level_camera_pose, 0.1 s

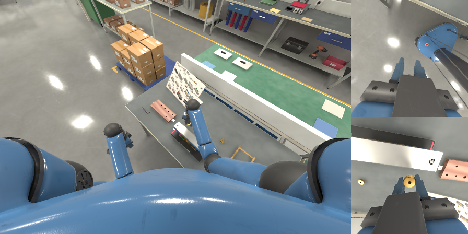R 97 759 383, 0 100 0, -90 0 44, 31. L -303 749 227, 0 100 0, 80 0 -60, 30. Base. Head 0 60. Camera 928, 0 87 50, 100 0 0
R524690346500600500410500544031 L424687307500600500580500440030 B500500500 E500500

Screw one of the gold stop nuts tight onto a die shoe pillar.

R514688347500600500401500511000
